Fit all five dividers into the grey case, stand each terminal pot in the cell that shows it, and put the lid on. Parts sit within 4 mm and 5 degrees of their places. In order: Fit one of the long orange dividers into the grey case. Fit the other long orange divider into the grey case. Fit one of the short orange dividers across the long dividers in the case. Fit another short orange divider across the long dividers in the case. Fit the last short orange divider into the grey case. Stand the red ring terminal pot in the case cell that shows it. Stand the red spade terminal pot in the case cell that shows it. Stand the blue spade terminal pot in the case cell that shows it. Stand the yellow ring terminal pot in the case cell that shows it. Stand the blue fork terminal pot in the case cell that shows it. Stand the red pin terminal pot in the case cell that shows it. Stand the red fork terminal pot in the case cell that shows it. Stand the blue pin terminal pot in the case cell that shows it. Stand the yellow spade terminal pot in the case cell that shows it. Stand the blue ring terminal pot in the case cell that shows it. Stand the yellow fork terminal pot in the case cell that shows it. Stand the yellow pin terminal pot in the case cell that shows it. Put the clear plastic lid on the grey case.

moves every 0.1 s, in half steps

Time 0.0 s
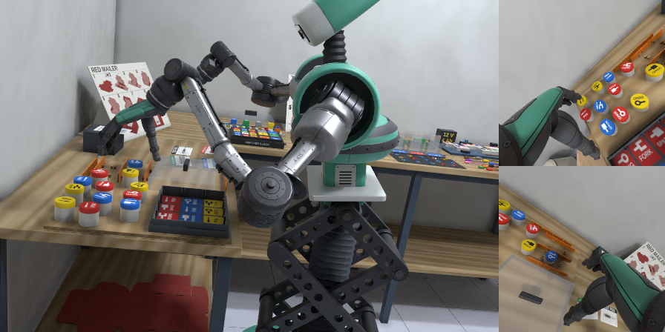C516 R457575621500600500400500508096t515488623i521606624m504606625r487607622l472604602e522558688 L442581522501600500600499491096t515512623i521394624m504394625r488393622l472396602e517579469

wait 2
Li501500500r500511501l500502501
Li502500500m501500500r500542494l502524507
Li502500500m502500500r502563467l506554496
Lr503551448l507561468
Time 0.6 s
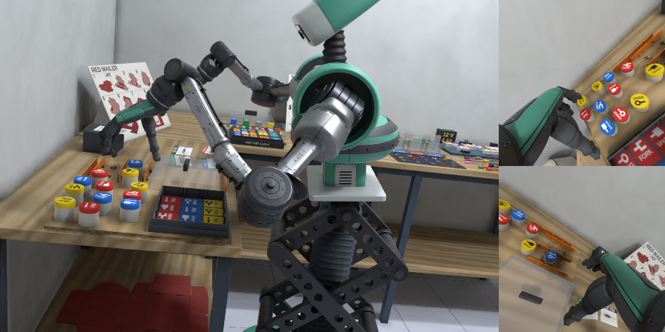C516 R457576621500600500400500508096t515488623i521606624m504606625r487607622l472604602e522558688 L442581522501600500600499491096t515512623i523395624m505394625r488437613l474423609e517579469

Ll504537454
Ll502511463
Ll500500484
Li501502501r500499495l500500495
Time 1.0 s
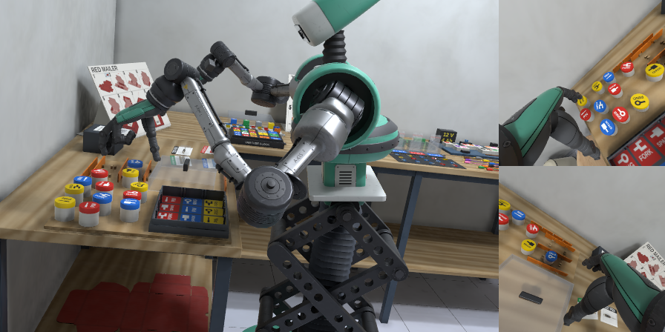C516 R457575621500600500400500508096t515488623i521606624m504606625r487607622l472604602e522558688 L442581522501600500600499491096t515512623i523394624m506394625r490461571l479461562e517579469

R501488503500498500500 L504500505500504500500t500494501i501509501m500506500
R501470510500492500500 L509500513500512500500t500489501i500514501m500512500
R503452535500486500500 L515500524500522500500t500489501i500512500m500512500
R506444565500480500500 L522502533500530500500t500488500i500510500m500512500
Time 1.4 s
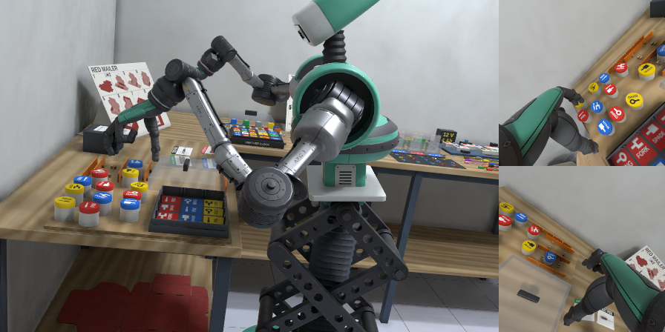C516 R457570624501600500400501503096t515488623i521606624m504606625r487607622l472604602e524556689 L443581524501600500598499483081t515502624i524408626m506404625r490460566l478461560e517579469

R507450593499476502500 L525502540500536500500t500487500i500511500m500512500
R508462605499474502500 L526502541500540500500t500488500i500512500m500512500
R509476612500474500500 L528504542500540500500t500487500i500511500m500512500
R508486614500474500500 L528506542500540500500t500489500i500512500m500512500
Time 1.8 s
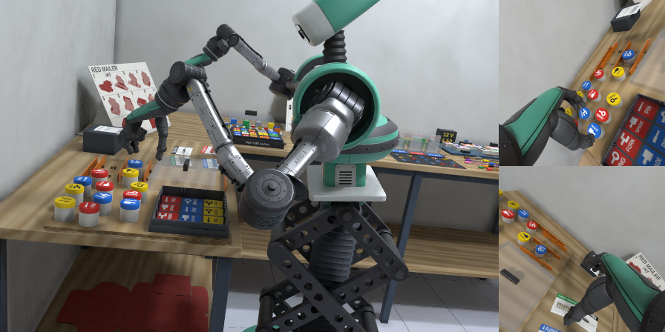C516 R459562645500600500401500485096t515488623i521606624m504606625r487607622l472604602e541550699 L449582533500600499590499456053t515488624i524422626m506419625r490460566l478461560e518580469

R507494607500476500500 L526506541500540500500t500490500i500512500m500512500
R507502600500478500500 L526504541500540500500t500491500i500513500m500512500
R505508577500482500500 L525504542500540500500t500491500i500506500m500512500
R502510549502490501500 L525506542501540498500t500490500i500506500m500505500
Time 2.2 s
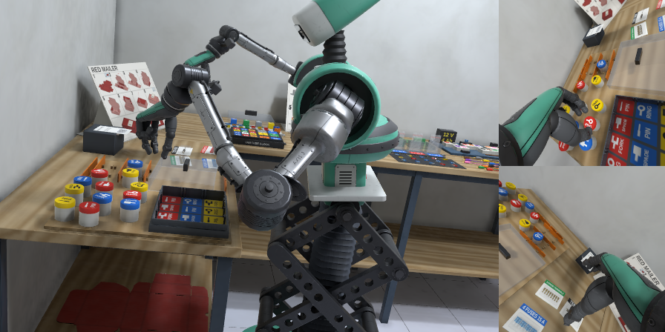C516 R460562665500600500405500469096t515488623i521606624m504606625r487607622l472604602e556542703 L455583541500600499574499432026t515476624i524436626m506434626r490460566l478461560e517581471

R501510524502494501500 L526506541503538499500t500494500i500502500m500502500
R500508512500496500500 L525506540502538501500t501492498i499508498m500505498r500500499l501500499
R501504506 L526506541500540500500t500499500i500501500m500503500l501500500
L526506541500540500500t500496499i500503499m500502499
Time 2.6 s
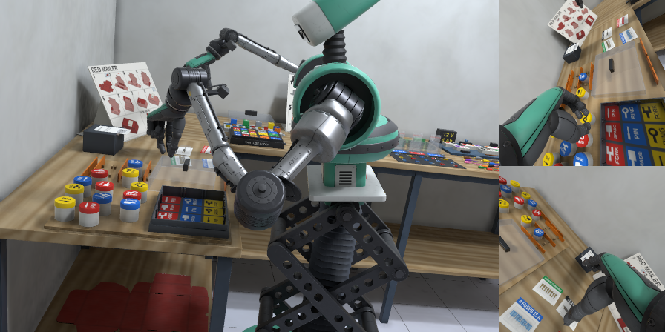C516 R460564668500600500406500466096t515488623i521606624m504606625r487607622l472604602e559541703 L460584550500600499551500414012t516467624i523442625m506440625r490460566l479461560e514583474

L526506541500540500500t501486496i499506498m500505498r500500498l500499498
L526506541501540498500t500499500i500500499m500501500r500500501l500499500
L526508541501540498500t500494498i500502499m500504499r500500499l500500499
L525508542500538500500t499508503i501495502m500497502r500500501l500500501
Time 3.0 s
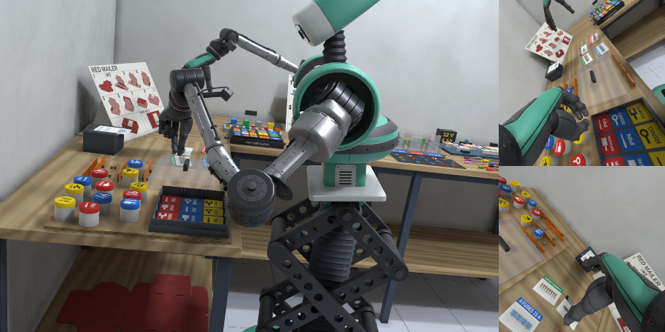C516 R461564669500600500406500466096t515488623i521606624m504606625r487607622l472604602e559541703 L466586559500600499524499403004t516462623i523443624m506442624r490460566l479461559e511584479

L525508542500538500500
L526506541500540500500i500496501l500500501
L526508541503540499500
L526508541503540499500
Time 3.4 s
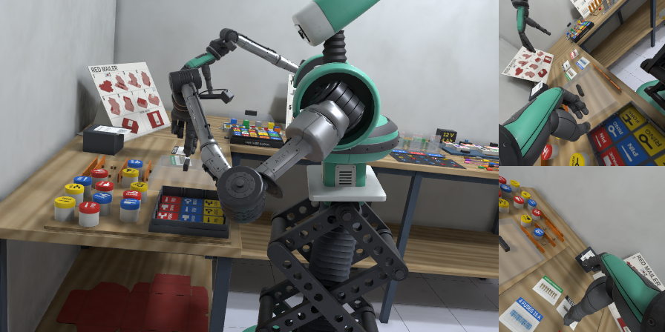C516 R461564669500600500406500466096t515488623i521606624m504606625r487607622l472604602e559541703 L471588567500600500496500400013t515467625i524439625m506440625r490460566l479461560e506585485

L526508541500538500500
L526508541500538500500
L527508543500540500500
L526510541500540500500
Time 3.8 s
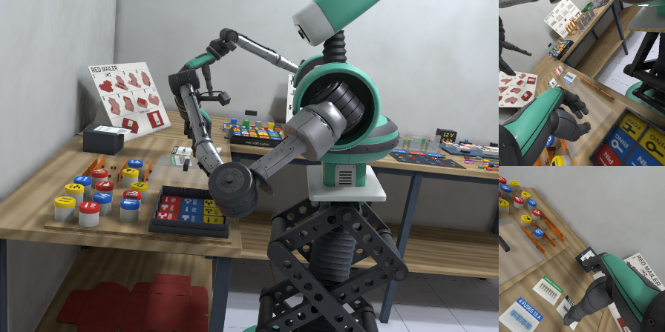C516 R461564668500600500406500466096t515488623i521606624m504606625r487607622l472604602e559541703 L477590576500600500467499405013t515468625i523439625m506440625r490460566l479461560e502585493

L526510541500540500500
L526510541501540498500
L527510543503540499500e477486535
L526510541502538501500e477484533
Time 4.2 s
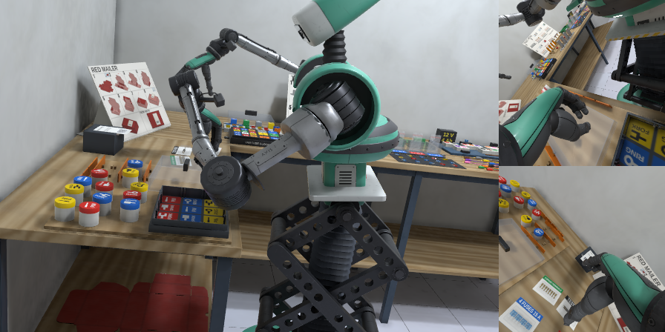C516 R460564668500600500406500466096t515488623i521606624m504606625r487607622l472604602e559541703 L483592585500600500441500419013t515467625i523439625m506440625r490460566l479461560e497584502

L525510540500538500500e480486539
L526512541500540500500e478482538
L526512541502540501500e476476537
L526514541503538499500e479480541
